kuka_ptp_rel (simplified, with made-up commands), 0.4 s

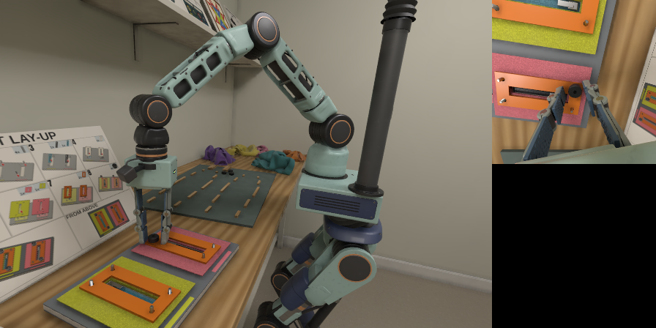R joints -33 44 22 90 -20 50 -47, 393 414 50, 0 1 -100, 94 34 0, 36. Torso joints 335. Base. Camera 47 845 359, 29 -93 -24, -95 -31 6

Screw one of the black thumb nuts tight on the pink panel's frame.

PTP_REL {A1 7.10, A2 2.62, A3 10.77, A4 0.10, A5 -9.94, A6 2.32, A7 -40.78}
